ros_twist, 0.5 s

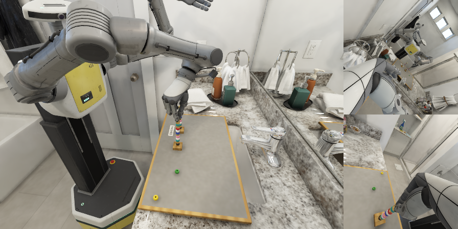R 600 -123 166, 0 -1 -100, -55 -84 1, 0, tips 17 43 134, 18 53 135, 7 49 68, -11 46 60. L 608 230 551, 50 -85 -19, -77 -53 35, 104, tips 9 10 133, 25 -112 135, 7 -113 135, -11 -113 131. Base. Camera 717 -609 512, -23 80 -55, 97 26 -2

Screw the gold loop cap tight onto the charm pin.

right_twist: {linear: {x: 0.002, y: 0.003, z: 0.000}, angular: {x: 0.01, y: 0.00, z: -2.00}}
right_gripper: {position: 0.000}
right_thumb: {thumb_x: 0.000, thumb_y: 0.000, thumb_z: 0.000}
right_index: {index_x: 0.000, index_y: 0.000, index_z: 0.000}
right_middle: {middle_x: 0.000, middle_y: 0.000, middle_z: 0.000}
right_ring: {ring_x: 0.000, ring_y: 0.000, ring_z: 0.000}
left_twist: {linear: {x: 0.000, y: 0.000, z: 0.000}, angular: {x: 0.00, y: 0.00, z: 0.00}}
left_gripper: {position: 0.104}
left_thumb: {thumb_x: 0.000, thumb_y: 0.000, thumb_z: 0.000}
left_index: {index_x: 0.000, index_y: 0.000, index_z: 0.000}
left_middle: {middle_x: 0.000, middle_y: 0.000, middle_z: 0.000}
left_ring: {ring_x: 0.000, ring_y: 0.000, ring_z: 0.000}
cmd_vel: {linear: {x: 0.000, y: 0.000}, angular: {z: 0.000}}
